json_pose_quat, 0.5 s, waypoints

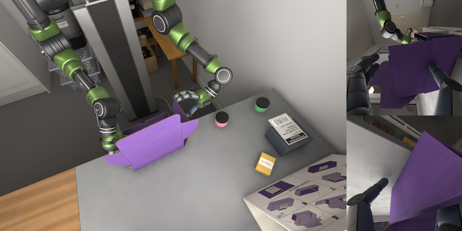R 474 -125 23, 32 25 -91, -53 85 4, 68, tips 0 -43 145, 12 42 147, -12 42 146. L 421 145 132, 9 -99 4, 15 -3 -99, 107, tips 0 63 147, 12 -60 147, -12 -61 147. Base. Camera 847 -5 753, -54 15 -83, 38 92 -8
{"right": {"position": [0.474, -0.125, 0.023], "rotation": [0.193, -0.264, 0.942, 0.078], "gripper": 0.068, "thumb": [0.000, -0.043, 0.145], "index": [0.012, 0.042, 0.147], "middle": [-0.012, 0.042, 0.146]}, "left": {"position": [0.421, 0.145, 0.132], "rotation": [0.084, 0.018, 0.692, -0.717], "gripper": 0.107, "thumb": [0.000, 0.063, 0.147], "index": [0.012, -0.060, 0.147], "middle": [-0.012, -0.061, 0.147]}, "base": [0.000, 0.000, 0.000]}

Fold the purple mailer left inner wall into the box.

{"right": {"position": [0.473, -0.125, 0.014], "rotation": [0.195, -0.263, 0.943, 0.067], "gripper": 0.071, "thumb": [0.000, -0.044, 0.145], "index": [0.012, 0.048, 0.149]}, "left": {"position": [0.429, 0.126, 0.100], "rotation": [0.073, 0.028, 0.726, -0.683], "gripper": 0.087, "thumb": [0.000, 0.052, 0.147], "index": [0.012, -0.051, 0.148], "middle": [-0.012, -0.051, 0.148]}}
